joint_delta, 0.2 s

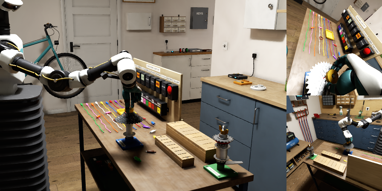R joints 64 31 49 55 -109 -74, 574 -414 178, 1 0 -100, 38 92 1, 37, tips 15 21 125, 23 73 125, 6 73 125, -10 40 66, -22 40 59. Torso joints 378. Base. Camera 329 -1698 581, 23 94 -25, 97 -24 1

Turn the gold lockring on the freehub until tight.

R485504526506506521485t500505499i500499500m500498499r500500500l501499501 B500500500
